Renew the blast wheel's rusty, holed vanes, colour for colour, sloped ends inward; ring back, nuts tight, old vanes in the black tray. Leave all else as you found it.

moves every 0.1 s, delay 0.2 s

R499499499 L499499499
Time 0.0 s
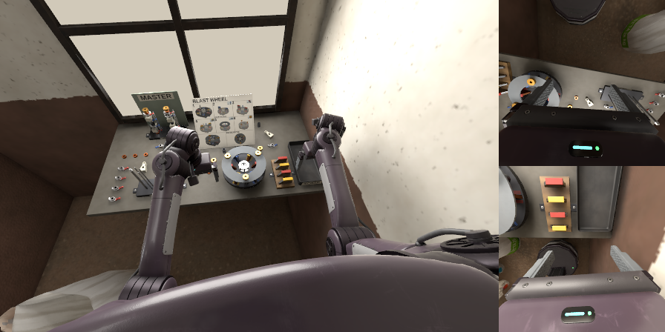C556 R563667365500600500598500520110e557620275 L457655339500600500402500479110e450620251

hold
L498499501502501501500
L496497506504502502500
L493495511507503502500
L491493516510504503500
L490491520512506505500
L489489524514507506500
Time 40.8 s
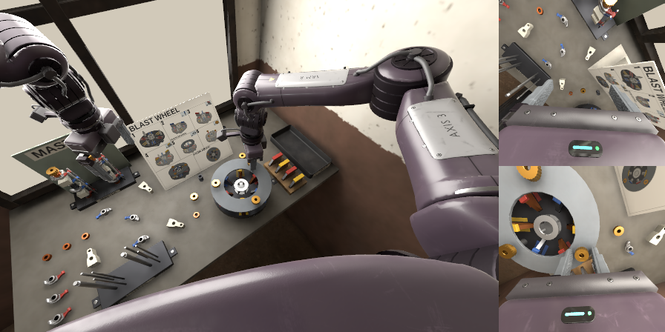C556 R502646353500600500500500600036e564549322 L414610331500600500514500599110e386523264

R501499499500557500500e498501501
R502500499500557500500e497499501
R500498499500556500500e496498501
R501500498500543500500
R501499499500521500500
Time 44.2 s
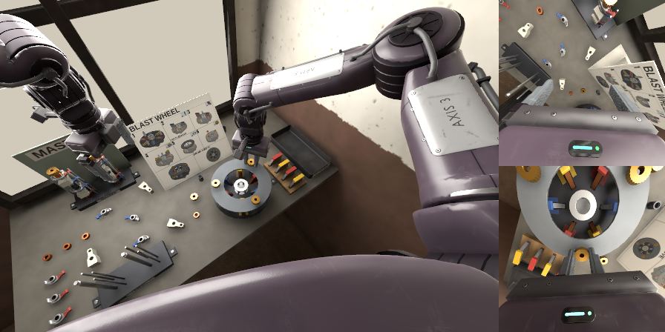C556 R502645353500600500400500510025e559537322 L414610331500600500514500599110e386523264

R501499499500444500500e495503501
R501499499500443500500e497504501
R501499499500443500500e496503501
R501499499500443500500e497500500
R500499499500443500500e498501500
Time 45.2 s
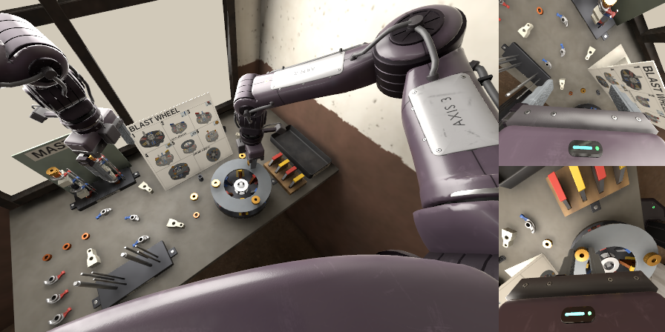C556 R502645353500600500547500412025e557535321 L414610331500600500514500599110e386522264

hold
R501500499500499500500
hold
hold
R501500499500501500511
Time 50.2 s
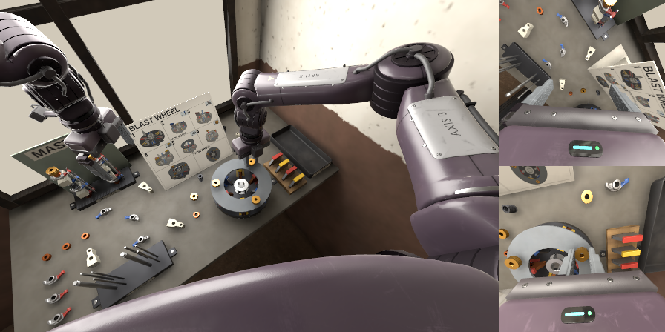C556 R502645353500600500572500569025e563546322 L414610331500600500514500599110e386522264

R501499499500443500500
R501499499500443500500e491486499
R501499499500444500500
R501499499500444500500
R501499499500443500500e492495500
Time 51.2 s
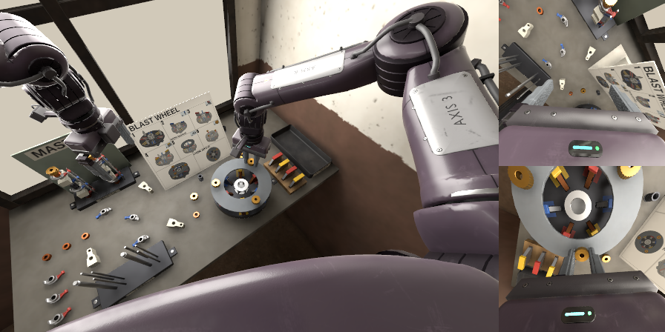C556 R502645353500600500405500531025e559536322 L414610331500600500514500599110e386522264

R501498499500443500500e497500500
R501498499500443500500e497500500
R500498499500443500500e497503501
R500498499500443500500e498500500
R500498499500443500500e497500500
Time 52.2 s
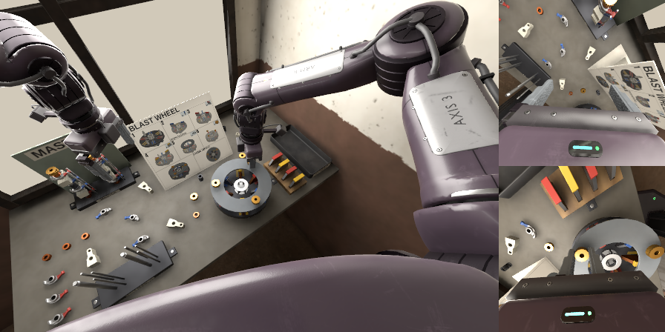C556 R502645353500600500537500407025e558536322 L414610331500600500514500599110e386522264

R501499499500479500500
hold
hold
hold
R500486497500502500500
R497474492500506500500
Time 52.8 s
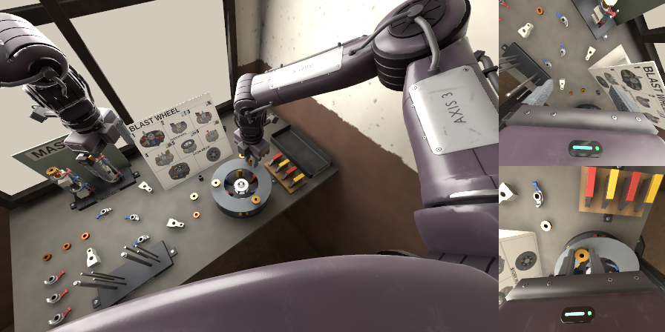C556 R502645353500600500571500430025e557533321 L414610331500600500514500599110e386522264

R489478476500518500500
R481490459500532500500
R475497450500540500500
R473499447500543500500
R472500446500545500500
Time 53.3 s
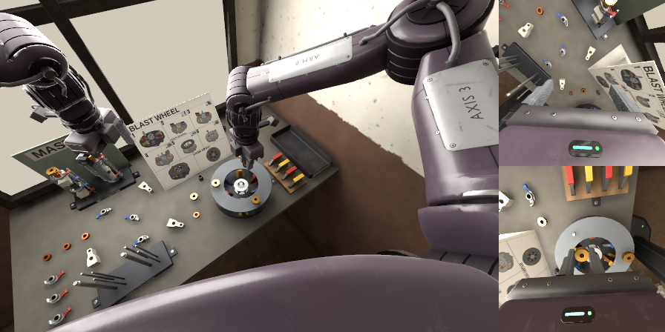C556 R495637340500600500542500409025e557532321 L414610331500600500514500599110e386522264

R472500446500545500500
R473499446500545501500
R473499446500545501500e470512499
R473499446500545500500e461505495
R474502447500543500500e460513493
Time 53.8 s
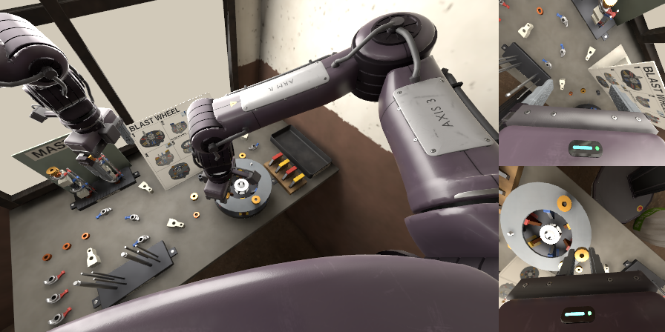C556 R481637314500600500468500405025e549539322 L414610331500600500514500599110e386522264

R477512455500536501500e468524494
R484525467499528500500
R492536483499516500500
R499543494500506501500
R502542499
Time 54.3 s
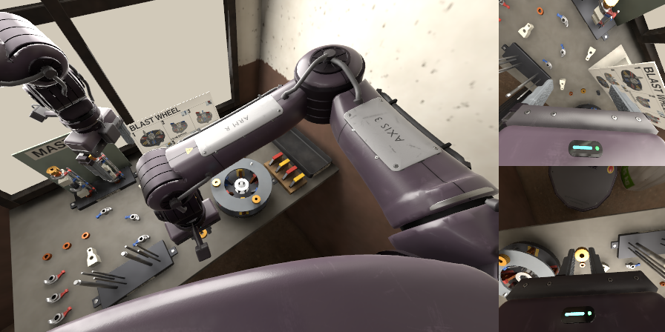C556 R468642289500600500413500450025e530549319 L414610332500600500514500599110e387522265

R502537500
R501527499
R501518499
R501514499
R501512500
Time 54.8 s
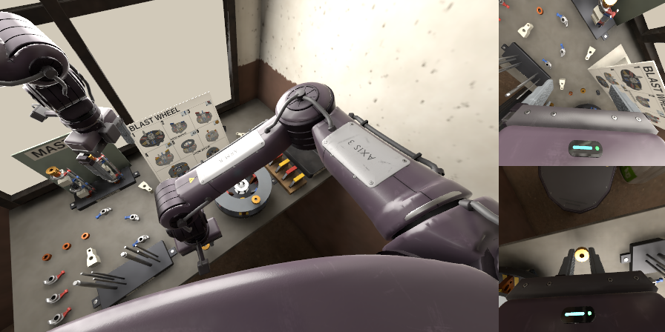C556 R467664287500600500411500455025e526562317 L414610331500600500514500599110e387522264

R501507500
hold
hold
R501499499500500500517
hold
hold
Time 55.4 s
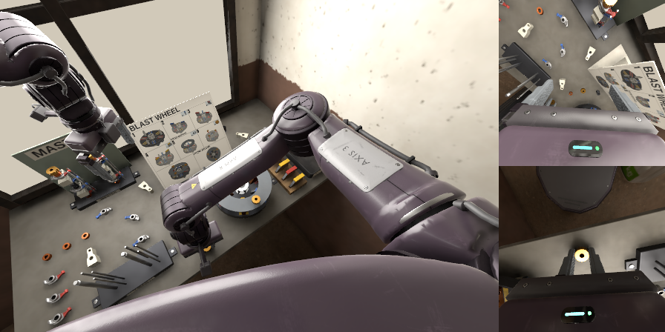C556 R467668287500600500411500454025e525564316 L414610332500600500514500599110e387522265

hold
hold
hold
R501497499
R501482499
R501464499
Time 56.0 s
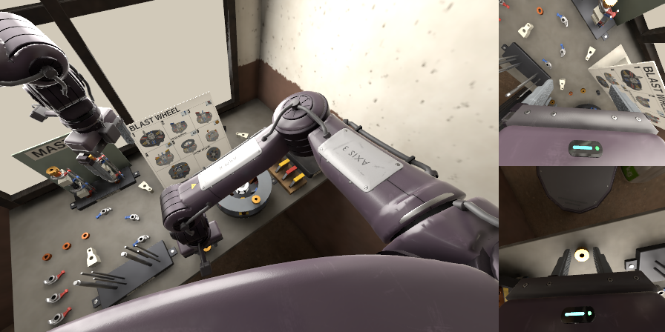C556 R467668287500600500411500454042e525564316 L414610332500600500514500599110e387522265

R501450500e503468505
R502442501500502500500e502455504 Le501501503
R503446506500512499500e505452502
R503457511500525499500e506455499
R503475517500537500500e509472500
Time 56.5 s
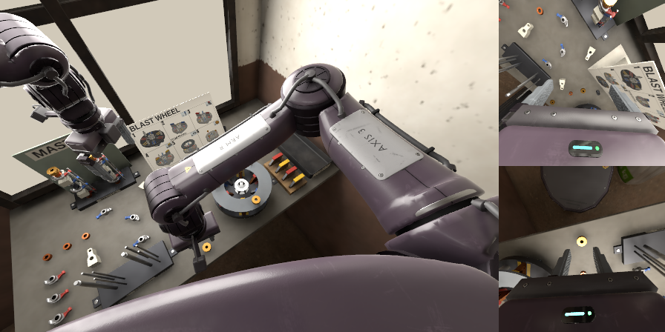C556 R467648288499600500410499456042e527550318 L414610332500600500514500599110e387523265

R504492522500545500500e512491503
R505500525500549500500e510498503
R505500525500549500500e511503504
R504499524500549500500e511504504
R504500524500549500500e508500502
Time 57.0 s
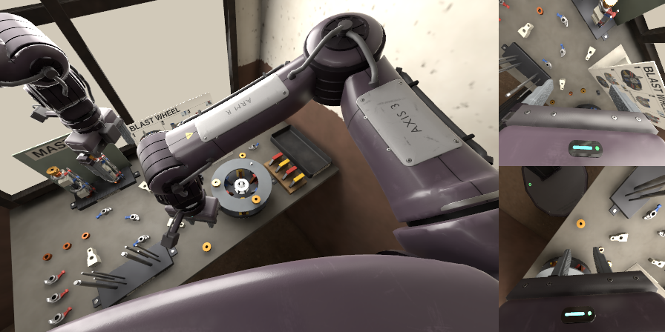C556 R468636300500600500406500534042e534538319 L414610332500600500514500599110e386523265

R505499524501549500500e507501502
R505499524500549500500e507501502
R505500524500549500500e507501502
R505499524501549500500e506505502
R505499524500550500500e504501501
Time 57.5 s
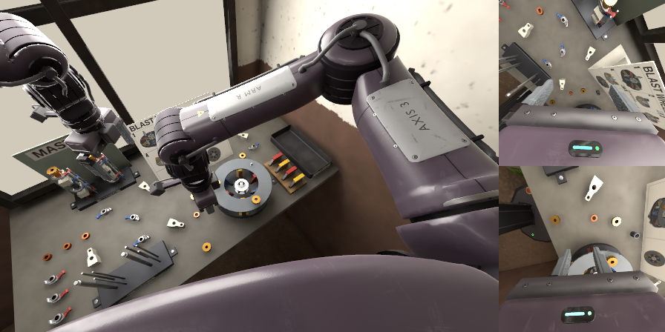C556 R470636312500600500463500593042e538538321 L414610331500600500514500599110e386523265

R504500524500549500500e503501501
R504499524501549500500e504507502
R504500522501548500500e502504501
R504506519500539500500e498504500
R503512514500528500500e499509501
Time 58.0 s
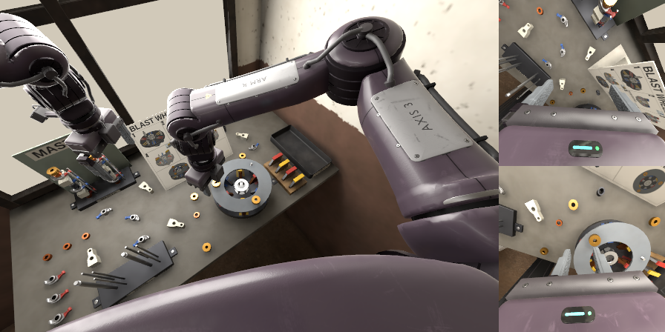C556 R472636326500600500554500584042e541540321 L414610331500600500514500599110e386523264

R502515506500515501500
R502515501
R502515499500501500500
R501513499
R501507499
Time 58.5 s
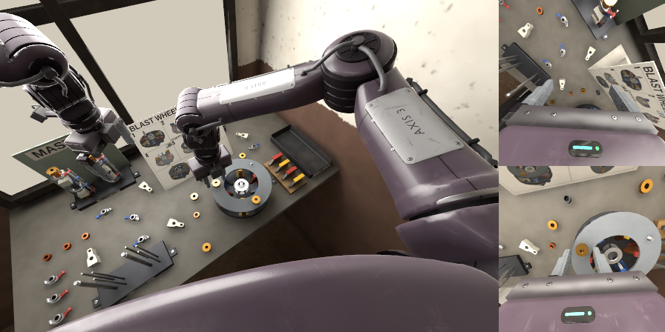C556 R473643332500600500585500552042e541544322 L414610331500600500514500599110e386523264

R501502499
hold
hold
R501499499501500500460
R501499499501500500460
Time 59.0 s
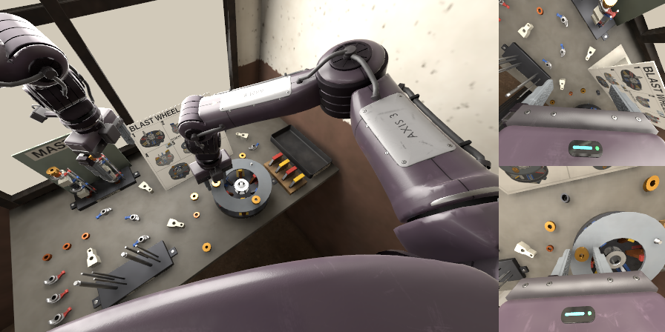C556 R473647332500600500586500552042e540546322 L414610331500600500514500599110e386523264

R501499499500499500460
hold
R501499499500500500472
hold
R501499499500496500500
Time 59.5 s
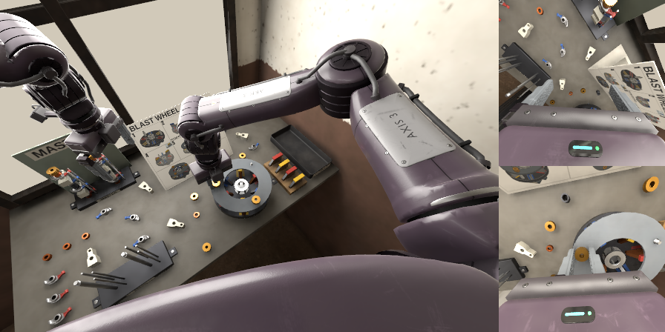C556 R473647332500600500585500552026e540546322 L414610331500600500514500599110e386523264

R501499499500476500500
R501499499500455500500e492485497
R501499499500446500500
R501499499500444500500
R501499499500443500500e490484495
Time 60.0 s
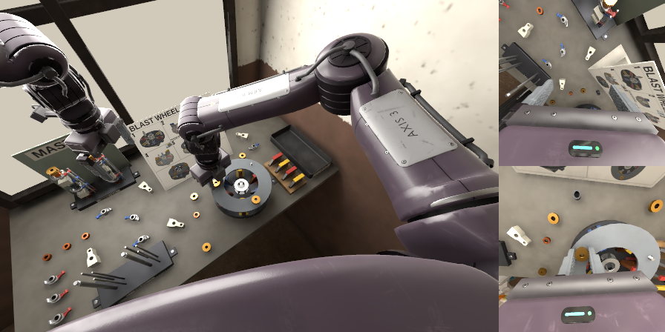C556 R473646332500600500562500579026e538543321 L414610331500600500514500599110e386523264

R501499499500443500500
R501499499500443500500e488483493
R501499499500443500500e490490495
R501499499500444500500e495497498
R501499499500444500500e496501499
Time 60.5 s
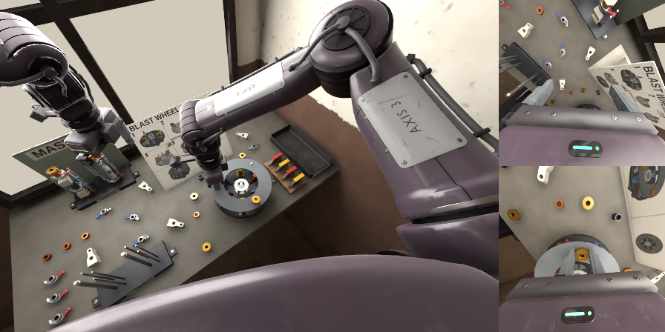C556 R473646332500600500459500591026e534533318 L414610331500600500514500599110e386523264

R501499499500443500500e496501499
R501499499500443500500e498502500
R501499499500443499500e498502500
R501499499500443499500e497501499
R501499499500444500500e497501499
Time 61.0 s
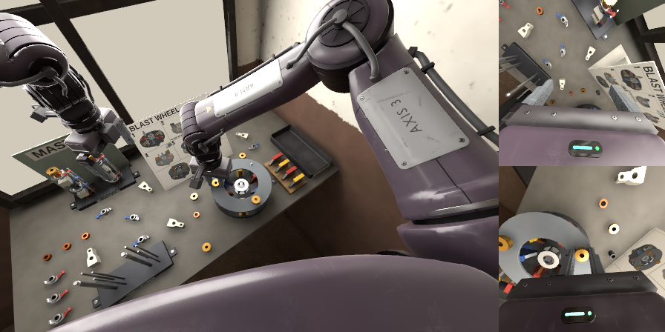C556 R473646332500600500400500496026e533532318 L414610331500600500514500599110e386523264

R501499499500444500500e499501500
R501499499500443500500e499503501
R501499499500443500500e498502500
R501499499500443500500e497500499
R501499499500443500500e497500499
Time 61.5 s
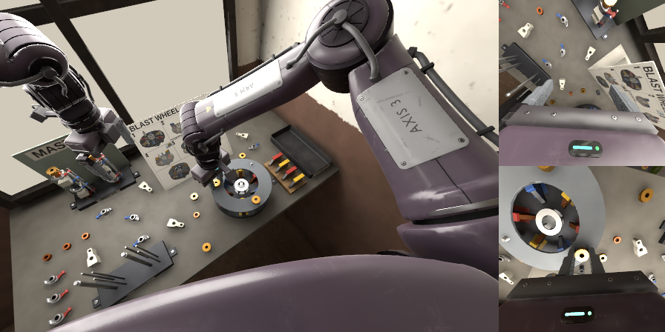C556 R473647332500600500456500410026e533532318 L414610331500600500514500599110e386523264

R501499499500443500500e499501500
R501499499500443500500e498503500
R501499499500444500500e500504501
R501499499500448500500
R501499499500467500500
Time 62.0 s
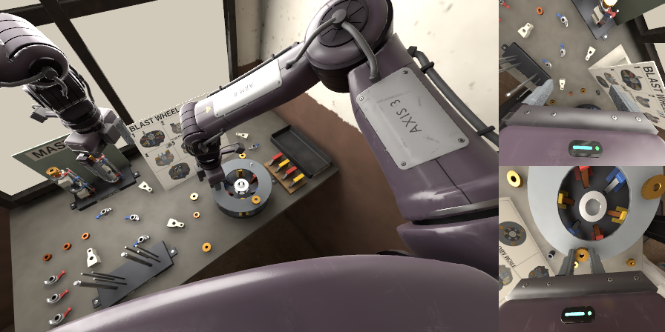C556 R473646332500600500550500414026e533532317 L414610331500600500514500599110e386523264

hold
R501499499500498500500
hold
hold
R501499499500500500510
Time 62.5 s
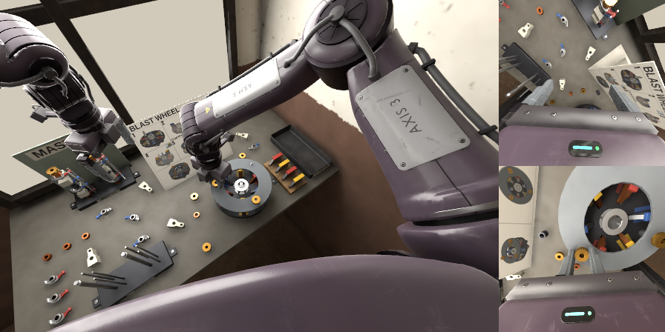C556 R473646332500600500586500449026e532530317 L414610331500600500514500599110e386523264

hold
hold
hold
hold
hold
R502499499500504500500
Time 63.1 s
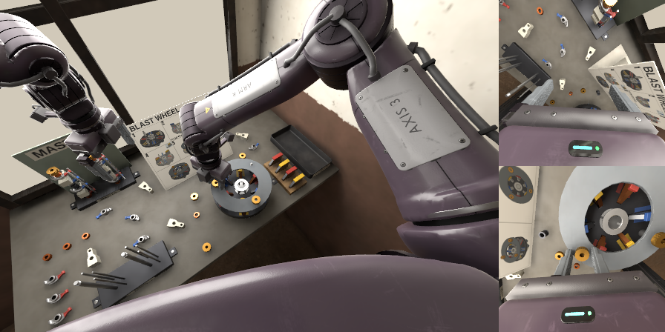C556 R473646332500600500586500449036e532530317 L414610331500600500514500599110e386523264

R502499499500525500500
R501499499500546500500
R501499500501555500500
R501500499501556500500
R501500499500556500500
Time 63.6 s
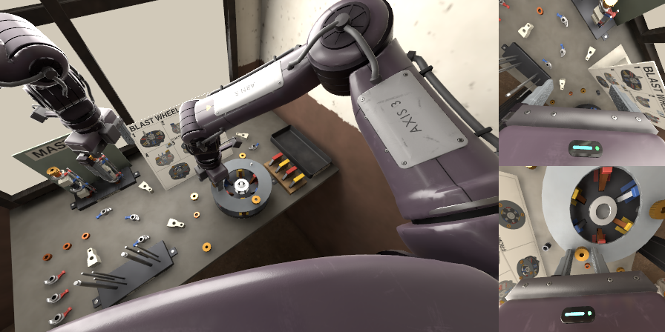C556 R473646332500600500544500410036e535535319 L414610331500600500514500599110e386523264

R501499499500556501500
R502499499500557500500
R502500499500557500500
R501500499501556500500
R501499499501556500500e502513501
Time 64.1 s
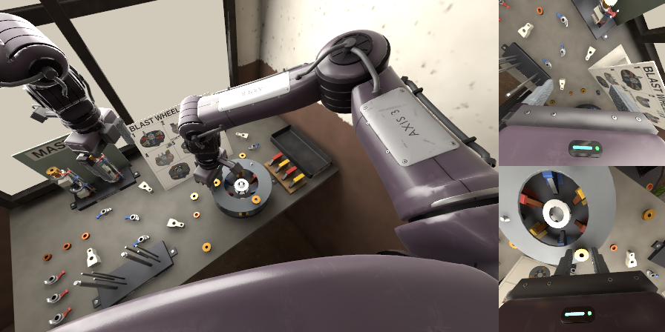C556 R473646332500600500450500413036e539543321 L414610331500600500514500599110e386523264

R501499499500557500500e500506501
R501499499500557500500e498502500
R501500499500556500500e498503500
R501499499500556500500e498501500
R501500499500557500500e498503500
